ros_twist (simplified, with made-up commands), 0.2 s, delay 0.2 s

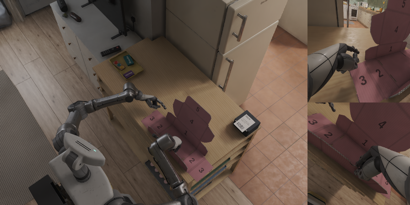R 556 -17 875, -21 -2 -98, 97 8 -21, 0, tips 17 42 133, 25 55 135, 6 54 133, -12 53 130. L 655 255 862, -14 -66 -73, -99 14 7, 0, tips 27 -85 102, 31 -119 131, 6 -44 70, -11 -41 64. Base. Camera 29 -564 2549, 33 44 -84, 78 -63 -2

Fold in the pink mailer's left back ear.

right_twist: {linear: {x: -0.002, y: -0.001, z: 0.001}, angular: {x: 0.00, y: 0.00, z: 0.00}}
right_gripper: {position: 0.000}
right_thumb: {thumb_x: 0.000, thumb_y: 0.000, thumb_z: 0.000}
right_index: {index_x: 0.000, index_y: 0.000, index_z: 0.000}
right_middle: {middle_x: 0.000, middle_y: 0.000, middle_z: 0.000}
right_ring: {ring_x: 0.000, ring_y: 0.000, ring_z: 0.000}
left_twist: {linear: {x: -0.054, y: -0.094, z: -0.035}, angular: {x: 0.00, y: 0.00, z: 0.00}}
left_gripper: {position: 0.000}
left_thumb: {thumb_x: 0.000, thumb_y: 0.000, thumb_z: 0.000}
left_index: {index_x: 0.000, index_y: 0.000, index_z: 0.000}
left_middle: {middle_x: 0.000, middle_y: 0.000, middle_z: 0.000}
left_ring: {ring_x: 0.000, ring_y: 0.000, ring_z: 0.000}
cmd_vel: {linear: {x: 0.000, y: 0.000}, angular: {z: 0.00}}
